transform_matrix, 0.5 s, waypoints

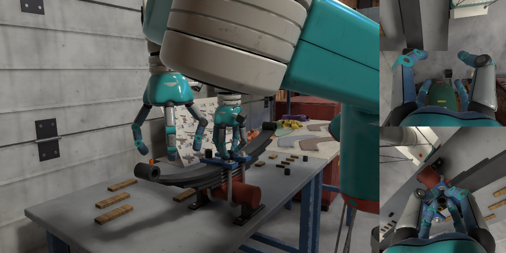R 392 91 178, 0 1 -100, 100 -1 0, 14, tips 0 -14 123, 13 0 123, 0 13 123, -15 0 123. L 376 367 259, -1 -1 -100, -78 -63 1, 77, tips 0 45 123, 45 0 123, 0 -45 123, -45 0 123. Base. Camera 77 765 381, 53 -83 -17, -84 -54 -3
right matrix: 0.015 1.000 -0.004 0.392 1.000 -0.015 0.005 0.091 0.005 -0.004 -1.000 0.178; gripper: 0.014; thumb: 0.000 -0.014 0.123; index: 0.013 0.000 0.123; middle: 0.000 0.013 0.123; ring: -0.015 0.000 0.123
left matrix: 0.625 -0.780 -0.006 0.376 -0.780 -0.625 -0.006 0.367 0.001 0.009 -1.000 0.259; gripper: 0.077; thumb: 0.000 0.045 0.123; index: 0.045 0.000 0.123; middle: 0.000 -0.045 0.123; ring: -0.045 0.000 0.123
base: 0.000 0.000 0.000

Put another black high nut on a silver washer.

right matrix: 0.916 0.401 -0.005 0.392 0.401 -0.916 0.008 0.091 -0.001 -0.009 -1.000 0.178; gripper: 0.000; thumb: 0.000 0.003 0.113; index: -0.009 -0.003 0.108; middle: 0.001 -0.010 0.108; ring: 0.007 -0.003 0.110
left matrix: 0.625 -0.780 -0.006 0.376 -0.780 -0.625 -0.006 0.367 0.001 0.009 -1.000 0.258
